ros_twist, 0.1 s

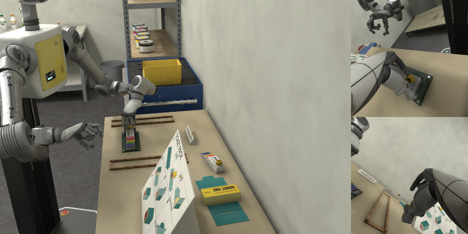R 382 -164 136, 76 18 -63, 58 26 77, 28, tips 15 20 122, 17 81 124, 7 47 80, -11 44 71. L 404 165 48, 1 -1 -100, 24 97 0, 9, tips 17 -32 122, 19 -69 123, 7 -47 70, -11 -45 62. Base. Camera 1030 -1451 856, -21 89 -40, 98 22 -2

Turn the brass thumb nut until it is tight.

right_twist: {linear: {x: 0.000, y: 0.000, z: 0.000}, angular: {x: 0.00, y: 0.00, z: 0.00}}
right_gripper: {position: 0.028}
right_thumb: {thumb_x: 0.000, thumb_y: 0.000, thumb_z: 0.000}
right_index: {index_x: 0.000, index_y: 0.000, index_z: 0.000}
right_middle: {middle_x: 0.000, middle_y: 0.000, middle_z: 0.000}
right_ring: {ring_x: 0.000, ring_y: 0.000, ring_z: 0.000}
left_twist: {linear: {x: 0.000, y: 0.000, z: 0.000}, angular: {x: 0.02, y: -0.01, z: -1.88}}
left_gripper: {position: 0.000}
left_thumb: {thumb_x: 0.000, thumb_y: 0.000, thumb_z: 0.000}
left_index: {index_x: 0.000, index_y: 0.000, index_z: 0.000}
left_middle: {middle_x: 0.000, middle_y: 0.000, middle_z: 0.000}
left_ring: {ring_x: 0.000, ring_y: -0.007, ring_z: -0.012}
cmd_vel: {linear: {x: 0.000, y: 0.000}, angular: {z: 0.00}}
